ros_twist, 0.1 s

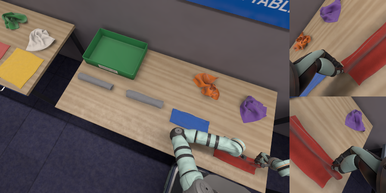R 351 -144 69, -41 -1 -91, 91 1 -41, 0, tips 14 33 105, 17 44 106, 5 39 106. L 356 79 70, -40 0 -92, -92 0 40, 0, tips 12 -35 105, 16 -44 106, 4 -37 103. Base. Camera 128 501 1122, 32 13 -94, 38 -92 0

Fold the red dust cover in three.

right_twist: {linear: {x: 0.039, y: 0.001, z: -0.038}, angular: {x: 0.03, y: 0.08, z: 0.00}}
right_gripper: {position: 0.000}
right_thumb: {thumb_x: 0.000, thumb_y: 0.000, thumb_z: 0.000}
right_index: {index_x: 0.000, index_y: 0.000, index_z: 0.000}
right_middle: {middle_x: 0.000, middle_y: 0.000, middle_z: 0.000}
left_twist: {linear: {x: 0.041, y: 0.000, z: -0.036}, angular: {x: 0.03, y: 0.07, z: 0.00}}
left_gripper: {position: 0.000}
left_thumb: {thumb_x: 0.000, thumb_y: 0.000, thumb_z: 0.000}
left_index: {index_x: 0.000, index_y: 0.000, index_z: 0.000}
left_middle: {middle_x: 0.000, middle_y: 0.000, middle_z: 0.000}
cmd_vel: {linear: {x: 0.000, y: 0.000}, angular: {z: 0.00}}
